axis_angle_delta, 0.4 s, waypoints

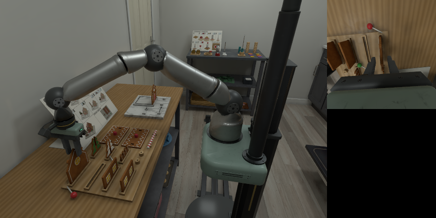R 617 319 128, 0 0 -100, 100 -1 0, 34. Base. Camera 141 827 620, 20 -86 -47, -98 -22 -2

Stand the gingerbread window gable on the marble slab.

position: 0.0 0.0 -2.8; rotation: 0.25 -0.82 0.52 0.1
base: 0.0 0.0 0.0
